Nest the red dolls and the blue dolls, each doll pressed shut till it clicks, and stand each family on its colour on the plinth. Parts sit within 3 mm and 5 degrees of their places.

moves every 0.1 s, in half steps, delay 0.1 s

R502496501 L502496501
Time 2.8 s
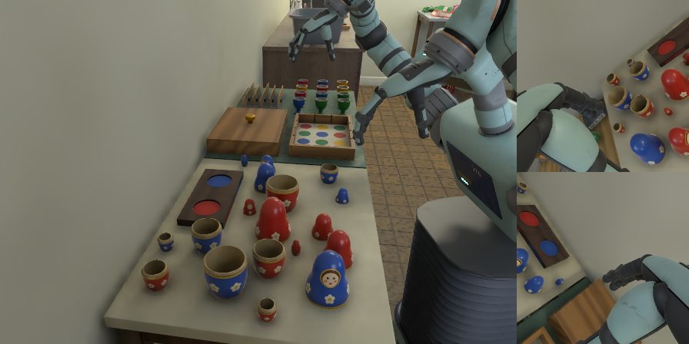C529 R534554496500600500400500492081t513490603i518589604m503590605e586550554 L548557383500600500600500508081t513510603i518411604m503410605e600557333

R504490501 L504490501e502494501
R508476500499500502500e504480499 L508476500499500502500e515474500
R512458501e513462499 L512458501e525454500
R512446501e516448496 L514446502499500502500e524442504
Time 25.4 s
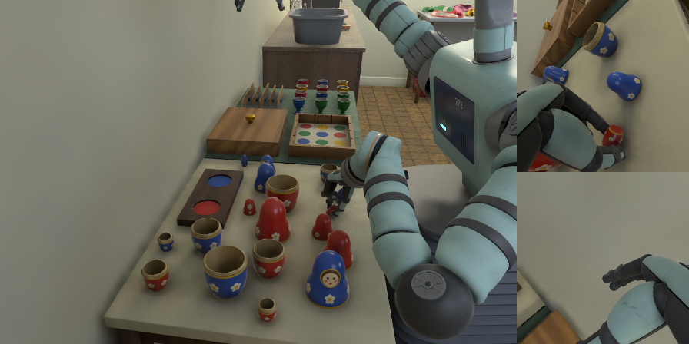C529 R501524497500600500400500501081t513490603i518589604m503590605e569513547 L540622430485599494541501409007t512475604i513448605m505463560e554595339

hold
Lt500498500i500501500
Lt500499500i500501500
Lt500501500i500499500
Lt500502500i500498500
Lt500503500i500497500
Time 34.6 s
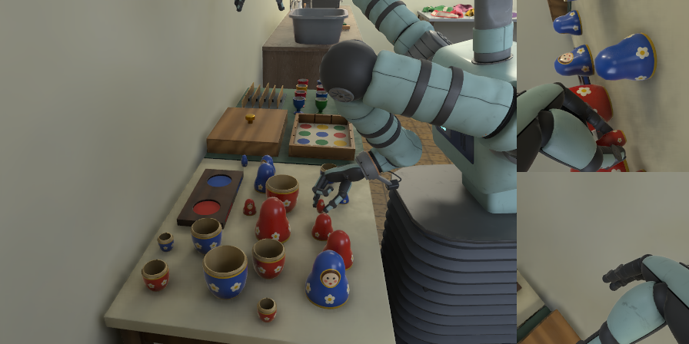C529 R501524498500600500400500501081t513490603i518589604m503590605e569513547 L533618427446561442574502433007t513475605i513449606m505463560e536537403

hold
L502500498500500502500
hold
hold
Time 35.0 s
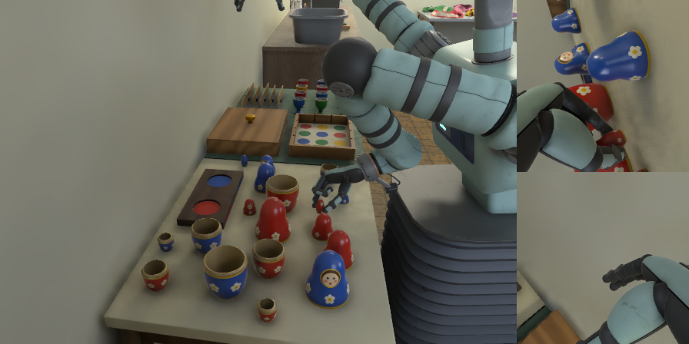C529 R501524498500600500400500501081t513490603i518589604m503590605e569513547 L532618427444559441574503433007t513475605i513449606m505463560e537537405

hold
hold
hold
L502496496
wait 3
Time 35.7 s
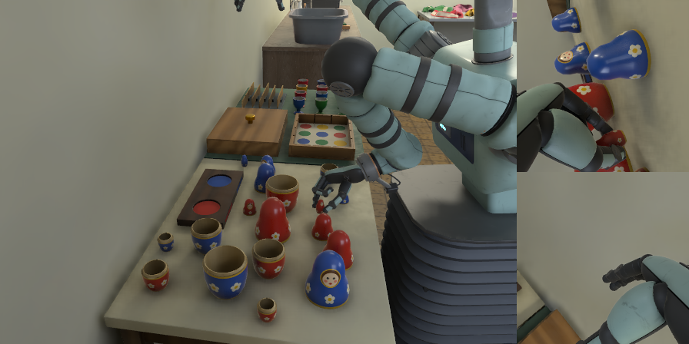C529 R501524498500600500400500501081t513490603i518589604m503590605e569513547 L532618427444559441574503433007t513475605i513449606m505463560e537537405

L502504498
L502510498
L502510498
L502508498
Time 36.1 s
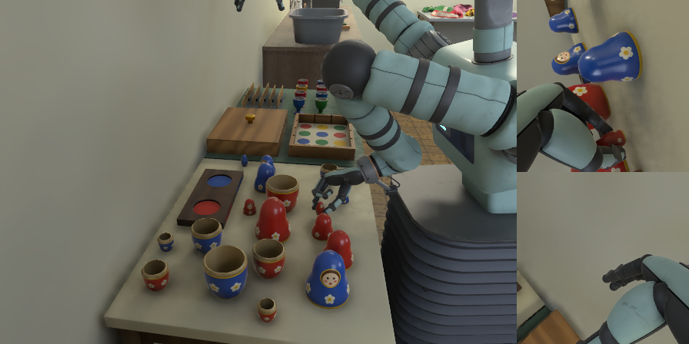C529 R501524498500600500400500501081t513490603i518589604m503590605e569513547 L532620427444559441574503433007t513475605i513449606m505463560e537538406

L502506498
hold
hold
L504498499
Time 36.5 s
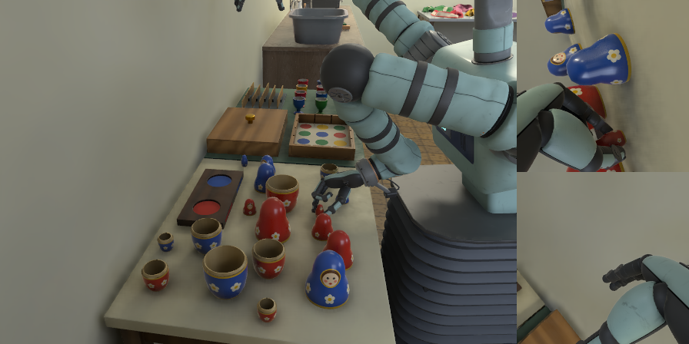C529 R501524498500600500400500501081t513490603i518589604m503590605e569513547 L532621427444559441574503433007t513475605i513448606m505463560e536539406

hold
hold
Lt500498499i500502499
Lt500499500i500501500
Lt500501500i500499500
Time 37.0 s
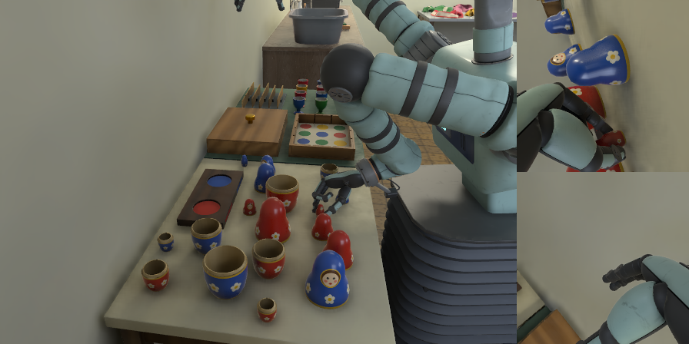C529 R501524498500600500400500501081t513490603i518589604m503590605e569513547 L532621427444559441574503433007t513475604i513449606m505463560e536539407

Lt500501500i500499500
Lt500502500i500498500
Lt500503500i499497500
Lt500506500i499493500
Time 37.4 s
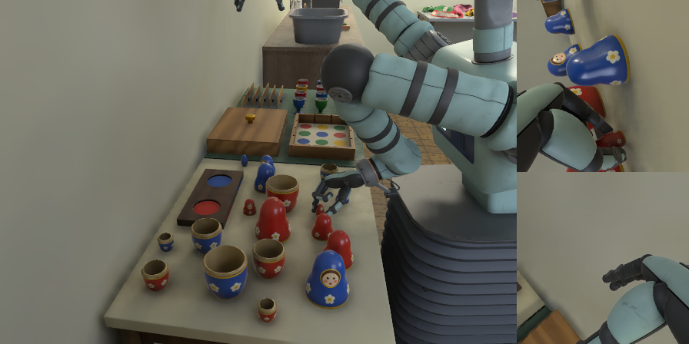C529 R501524498500600500400500501081t513490603i518589604m503590605e569513547 L532621427444559441574503433010t513477605i513447606m505463560e536539407

Lt500504500i500493500m500500501
Lt500502500i500495500m500500502
hold
hold
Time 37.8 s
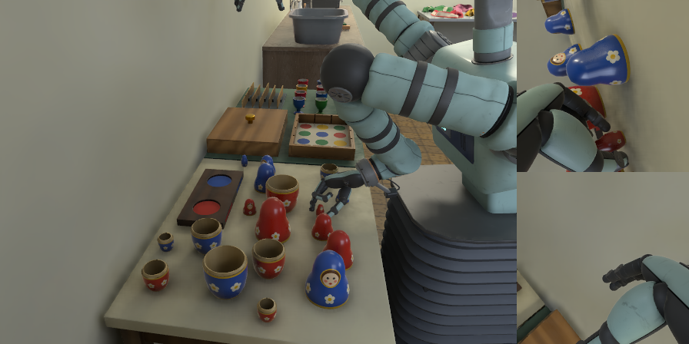C529 R501524498500600500400500501081t513490603i518589604m503590605e569513547 L532621427444559441574503433017t512481605i513440606m505463561e536539406

Lm500500501
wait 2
L500494498507500493500
L500492496514500486500i500501500
L501492494521500480500
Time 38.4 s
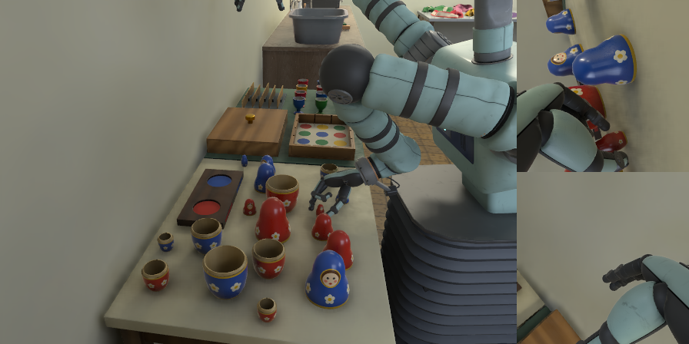C529 R501524498500600500400500501081t513490603i518589604m503590605e569513547 L532621427448565444574502433017t512481605i513440606m505463562e535539400

L501490494525500479500
L499490494525500477500
L499490496525500477500
L499490496525500477500
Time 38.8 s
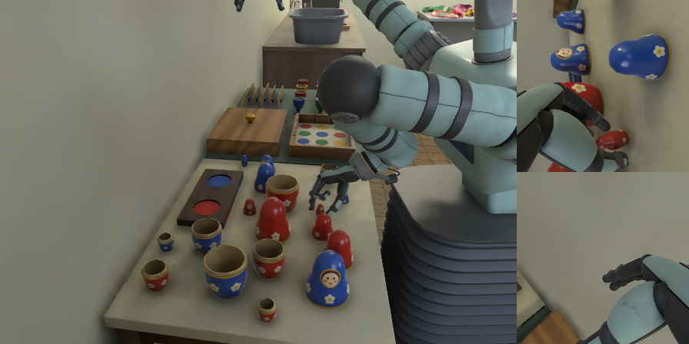C529 R501524498500600500400500501081t513490603i518589604m503590605e569513547 L532620427459580456575502434017t512481605i513440606m505463562e532539385

L499490496525500477500
L499490496525500477500
L499490496525500477500
L500492496525500477500
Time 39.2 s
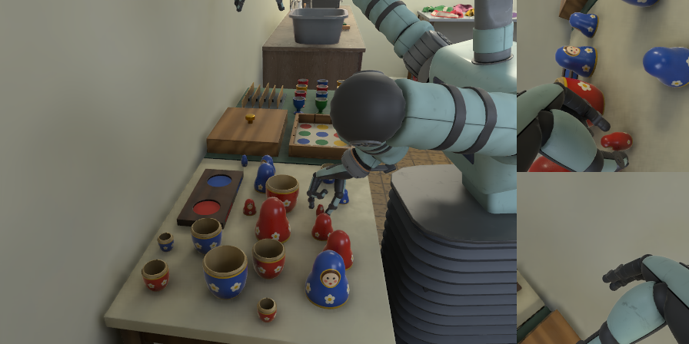C529 R501524498500600500400500501081t513490603i518589604m503590605e569513547 L532619427475593472575501434017t512481605i513440606m505463562e534540366

L500492496525500477500
L499492496525502477500
L499492496525502479500
L499494496520500482500
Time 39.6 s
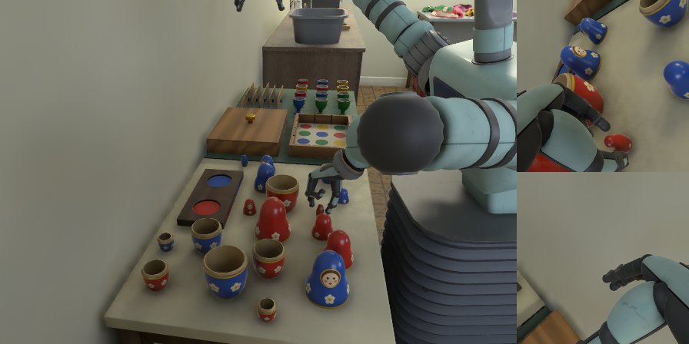C529 R501524497500600500400500501081t513490603i518589604m503590605e569513547 L532618426494600493575500433017t512481605i513440606m505463562e540542347

L499494496514500488500
L500496498507500493500
hold
hold
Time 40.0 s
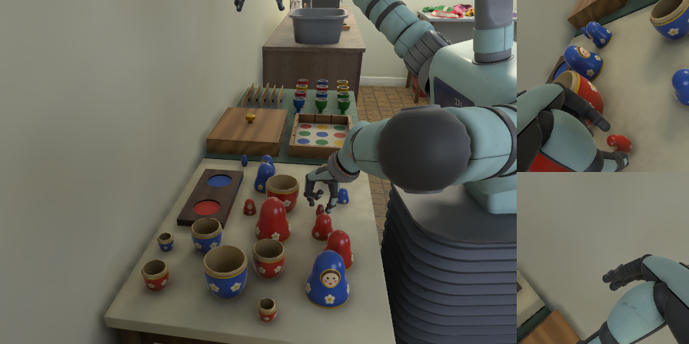C529 R501524497500600500400500501081t513490603i518589604m503590605e569513547 L532617426500600499575500433017t512481605i513440606m505463562e542543343

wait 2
Lt500497500i500505500
Lt500495500i500507500
Lt500495500i500507500
Lt500495500i501508499
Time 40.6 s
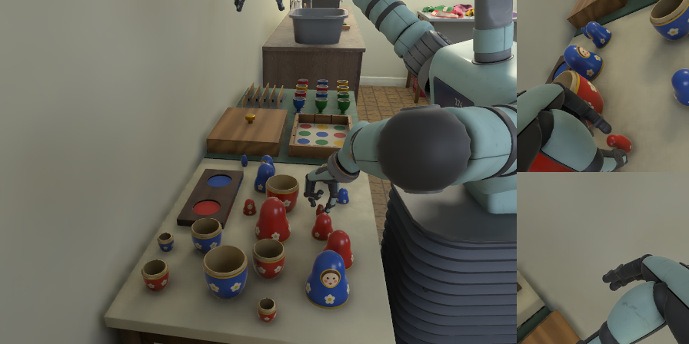C529 R501524497500600500400500501081t513490603i518589604m503590605e569513547 L532617426500600499575499433010t513478605i513446606m505463562e542543343

Lt500496500i501508500
Lt500495500i501507500
Lt500495500i501506500
Lt501497499i501505498
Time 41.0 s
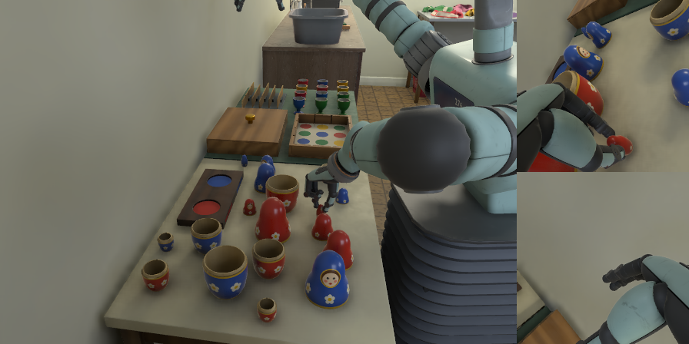C529 R501524497500600500400500501081t513490603i518589604m503590605e569513547 L532617426500600499575500433004t513474605i513452607m505463562e542543343

Lm500500499
Lt500498499m500500498
Li500503499
hold
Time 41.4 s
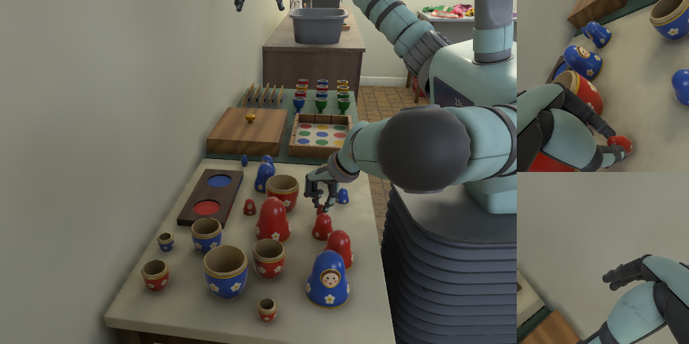C529 R501524497500600500400500501081t513490603i518589604m503590605e569513547 L532617426500600499575499433004t513475605i514453606m505463561e542543343

hold
hold
L502496500
hold
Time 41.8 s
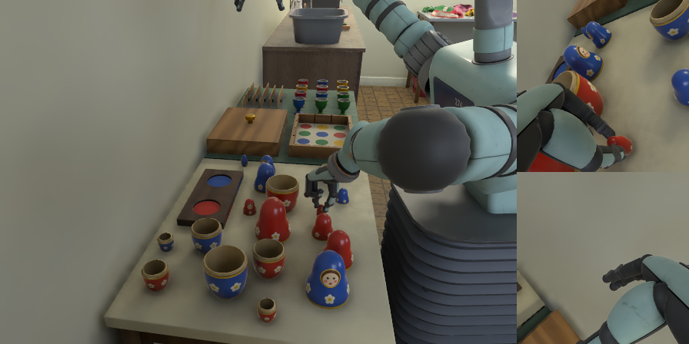C529 R501524497500600500400500501081t513490603i518589604m503590605e569513547 L532617426500600499575499433004t513475605i513453606m505463560e542543343

hold
L502498500
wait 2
L502478498502498500500
L500458496
L493442479500498500500
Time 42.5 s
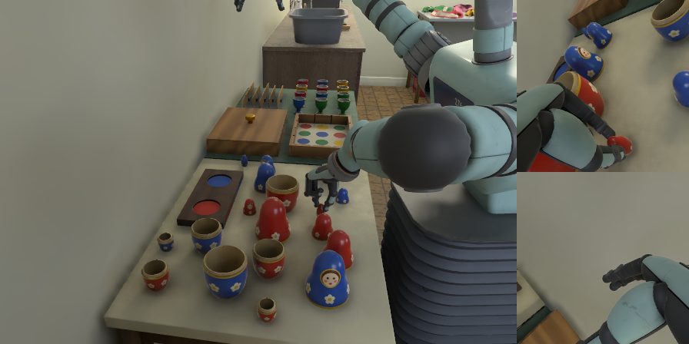C529 R501524497500600500400500501081t513490603i518589604m503590605e569513547 L532614426500600500575500434004t513475605i513453606m505463560e544539342

L483436458498498500500
L472448434500496500500
L462464413500496500500
L456478402498496500500
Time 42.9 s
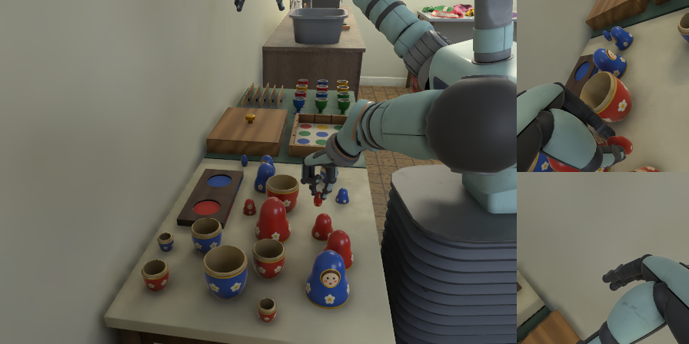C529 R501524498500600500400500501081t513490603i518589604m503590605e569513547 L528604418500600500576500435004t513475605i513453606m505463560e553533333

L456488402498496500500e569494448
L456492402498496500500
L456490402498496500500
L456492400498496500500
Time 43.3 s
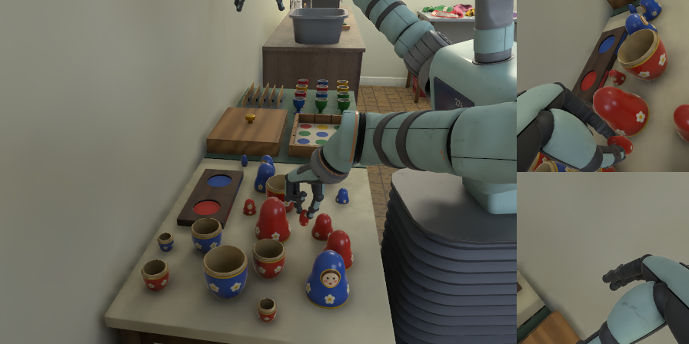C529 R501524497500600500400500501081t513490603i518589604m503590605e569513547 L517601396501600500578499438004t513475605i513453606m505463560e570532320

L456494400498496500500
L456496402
L457502406498498500500
L463514421498496500500
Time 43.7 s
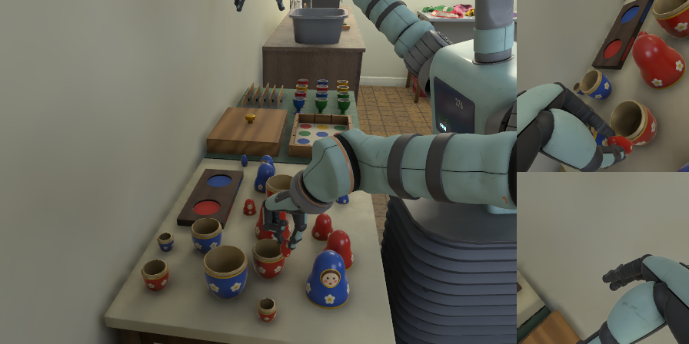C529 R501524497500600500400500501081t513490603i518589604m503590605e569513547 L506600371501600500580499440004t513475605i513453606m505463560e580535314

L473524440
L484526466498498502500
L496524485
L500514496
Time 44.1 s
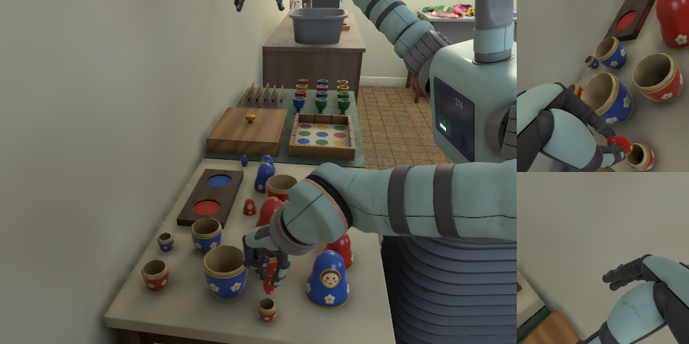C529 R501524497500600500400500501081t513490603i518589604m503590605e569513547 L500606359502600499581498442004t513475605i513453606m505463560e580537314

L502506500
hold
hold
hold
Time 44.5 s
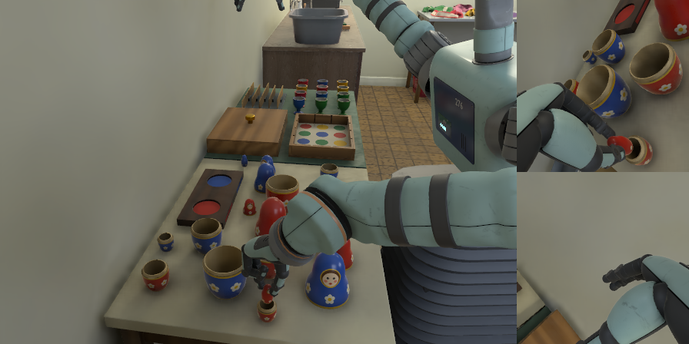C529 R501524497500600500400500501081t513490603i518589604m503590605e569513547 L500608359501600499581498442004t513475605i513453606m505463560e579537314

hold
hold
L502496502
hold
L502496502
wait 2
L502506500498500500500t501496499i500502499m500500499
L500514502
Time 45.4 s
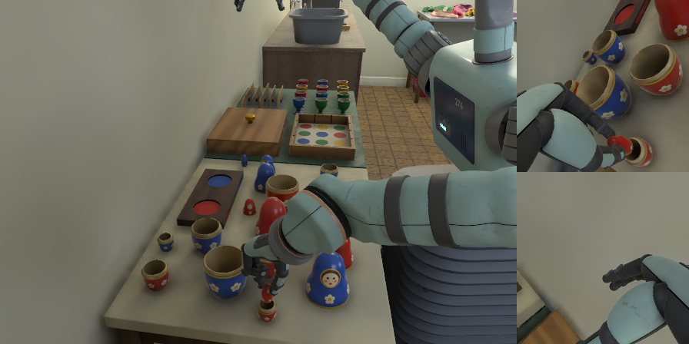C529 R501524497500600500400500501081t513490603i518589604m503590605e569513547 L500609359501600498581498442004t513475605i513453606m505463560e579537314

L500514502
L502510500
L502512500
L502514502
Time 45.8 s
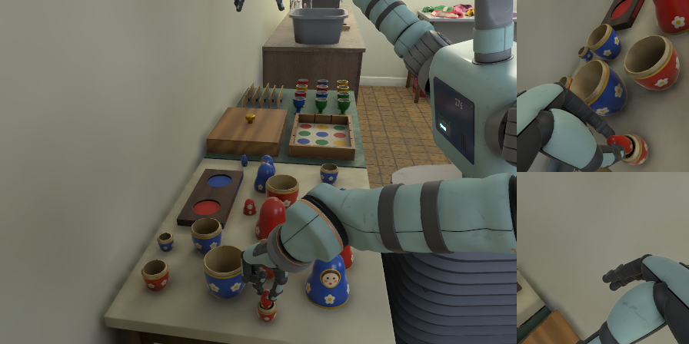C529 R501524497500600500400500501081t513490603i518589604m503590605e569513547 L500612359502600498581498442004t513474604i513452606m505463559e577538314

L502512502
L502506500
Le493492505
hold
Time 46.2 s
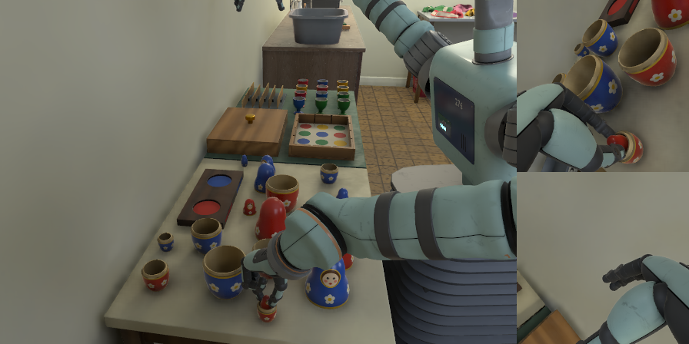C529 R501524497500600500400500501081t513490603i518589604m503590605e569513547 L500615359502600498581497442004t513474604i513452606m505463559e576539314

hold
hold
Lt500498499
Lt500499500i500501500
Lt500501500i500499500
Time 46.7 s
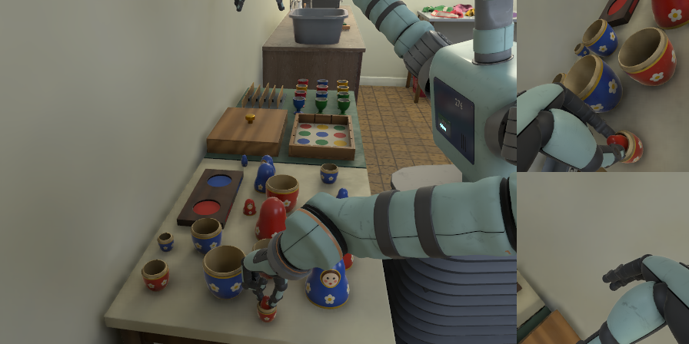C529 R501524497500600500400500501081t513490603i518589604m503590605e569513547 L500614359501600498581498442004t513475604i513452606m505463559e576538315

Lt500501500i500499500
Lt500502500i500498500
Lt500503500i499497500
Lt500504500i499494500m500500501
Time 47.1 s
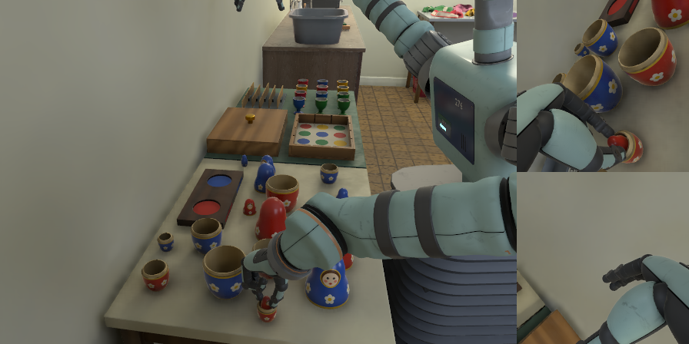C529 R501524497500600500400500501081t513490603i518589604m503590605e569513547 L500614359501600498581498442007t513476604i513451606m505463559e576538315

Lt500502500i499494500m500500502
Lt500499500
hold
Lm500500501
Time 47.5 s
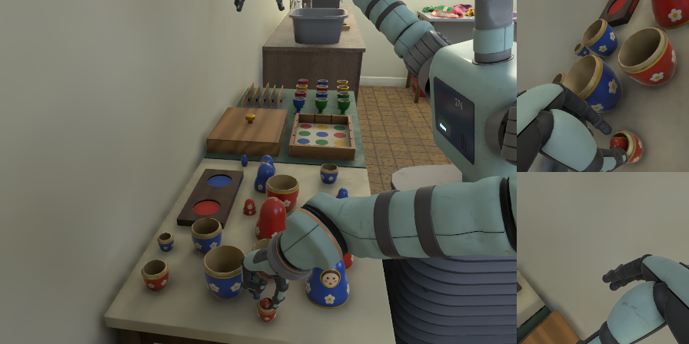C529 R501524497500600500400500501081t513490603i518589604m503590605e569513547 L500614359501600498581498442011t513478604i512445606m505463561e576538315

hold
hold
hold
hold
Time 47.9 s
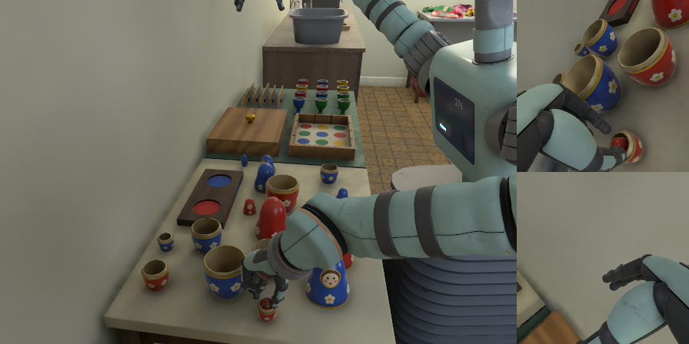C529 R501524497500600500400500501081t513490603i518589604m503590605e569513547 L500614359501600498581498442011t513477604i512444606m505463562e576538315

hold
hold
L502478502t500501500i501499500
L501458506t500502500i501498499
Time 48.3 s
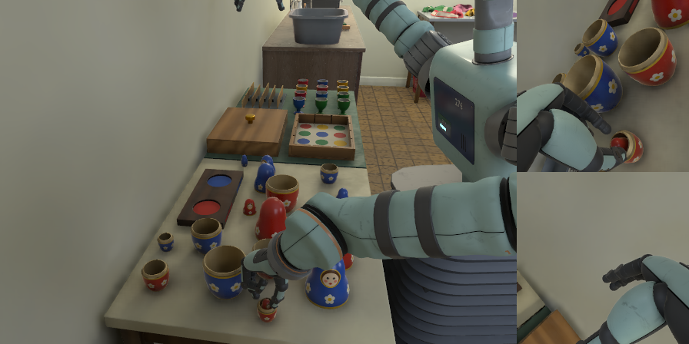C529 R501524497500600500400500501081t513490603i518589604m503590605e569513547 L500613359502600498581497442011t513477604i513444606m505463562e577538315

L501442522500502500500i500498500
L499434542
L495444570500504500500t500501500
L494462594500504500500
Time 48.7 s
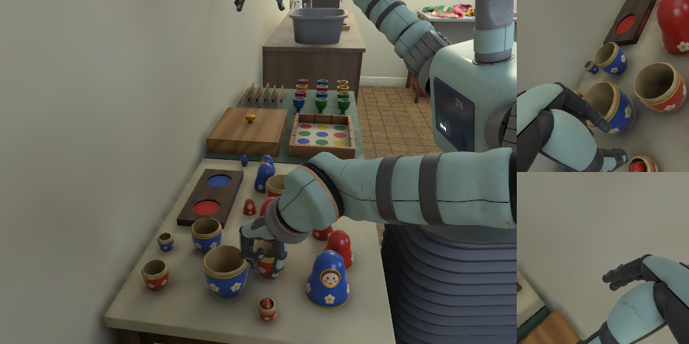C529 R501524497500600500400500501081t513490603i518589604m503590605e569513547 L499601368501600498580498440014t513479605i513442606m505463562e575534316

L493480604500504500500
L491490606500504500500
L493496608502504500500e431484556
L495498608502504502500
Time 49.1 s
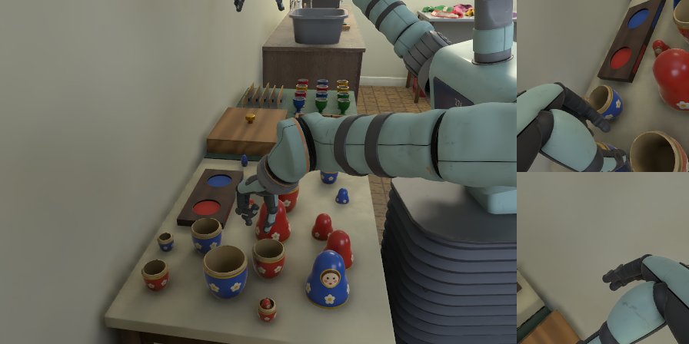C529 R501524497500600500400500501081t513490603i518589604m503590605e569513547 L497598389502600497579497439014t513479604i513442606m505463562e565532323

L495498606502504502500
L493498606502504500500
L493500606502504500500
L493500606502504500500
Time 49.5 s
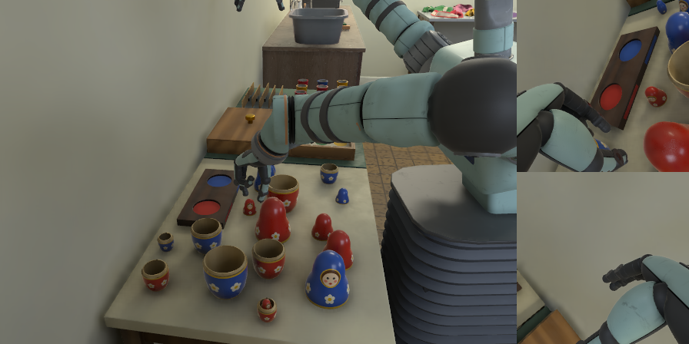C529 R501524497500600500400500501081t513490603i518589604m503590605e569513547 L495599412502600498577497436014t513479604i513442606m505463562e551529337

L493498606502504502500e451496589
L493498606502504502500
L493498604
L493496604502504502500
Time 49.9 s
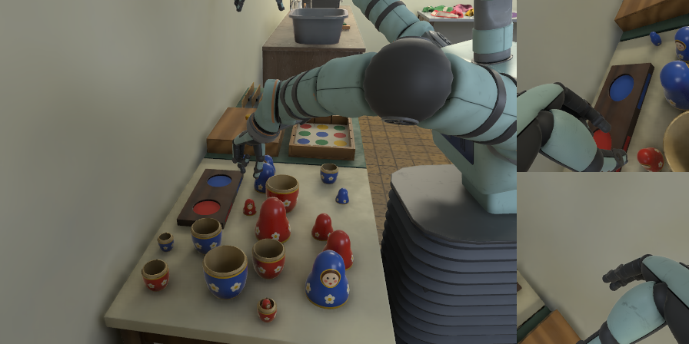C529 R501524498500600500400500501081t513490603i518589604m503590605e569513547 L493599436501600498575498434014t513479604i513442606m505463562e541528356

L491498604502504502500
L491498604502504502500
L491498604502504500500
L491500604502504502500e492528598
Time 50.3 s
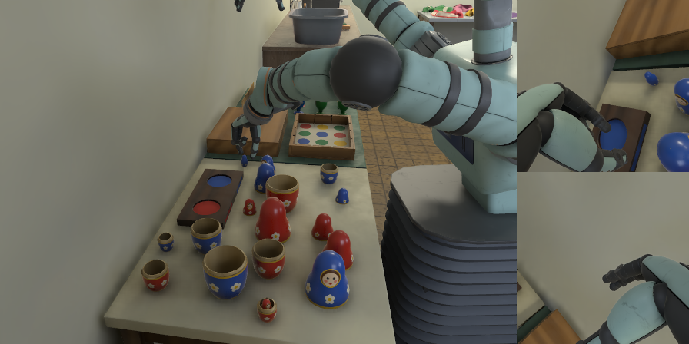C529 R501524498500600500400500501081t513490603i518589604m503590605e569513547 L491600460501600498573498432014t513479604i513442606m505463562e535531376

L492508602502504502500e498536600
L492518596502504502500e504544595
L495532574
L496540550502502502500
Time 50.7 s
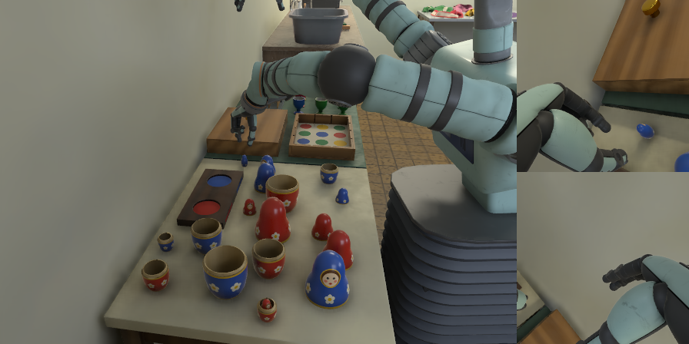C529 R501524498500600500400500501081t513490603i518589604m503590605e569513547 L489604484501600498571498430014t513479604i513442606m505463562e535541402

L497536524
L499528506
L500516500
L500506498
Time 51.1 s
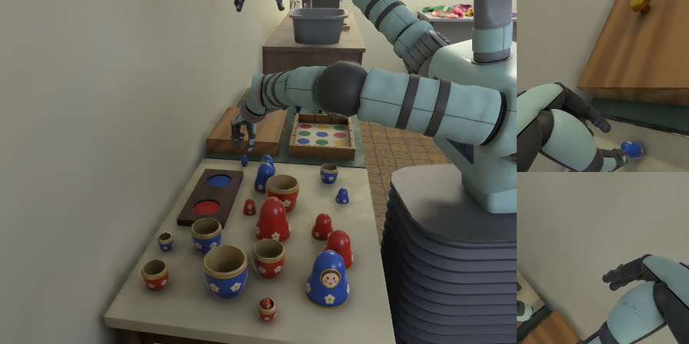C529 R501524498500600500400500501081t513490603i518589604m503590605e569513547 L489611488501600499570499429014t513479604i513442606m505463562e535547407

L502500498
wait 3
L502496496
hold
L503496494
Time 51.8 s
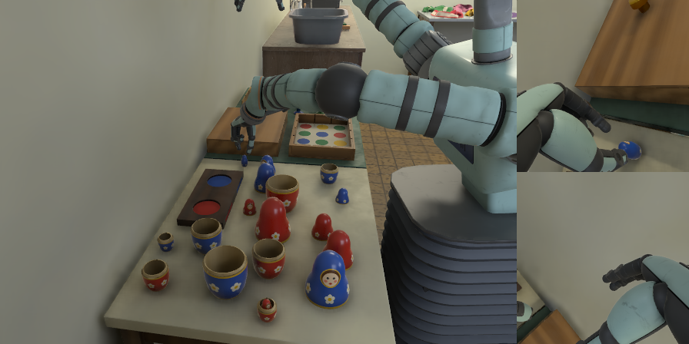C529 R501524498500600500400500501081t513490603i518589604m503590605e569513547 L489612488500600499570499429014t513479604i513442606m505463562e535547407

L503496492
hold
hold
hold
